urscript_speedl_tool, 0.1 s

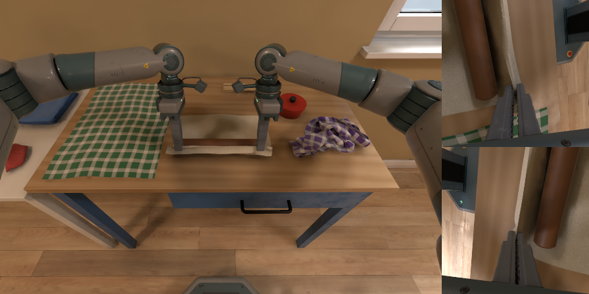R 126 506 418, 0 95 -30, 0 30 95, 2. L -135 505 420, 0 95 -30, 0 -30 -95, 7. Base. Head 0 50. Camera 1408, 0 77 63, 100 0 0

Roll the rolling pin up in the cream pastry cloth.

speedl(in_tool([-0.002, 0.049, -0.044, 0.29, 0.06, -0.02]), a=5) # right
rq_move(244) # right
speedl(in_tool([0.000, -0.047, -0.035, -0.28, 0.01, 0.00]), a=5) # left
rq_move(244) # left
set_base([0.000, 0.000, 0.00])
set_head([0.00, 0.00])
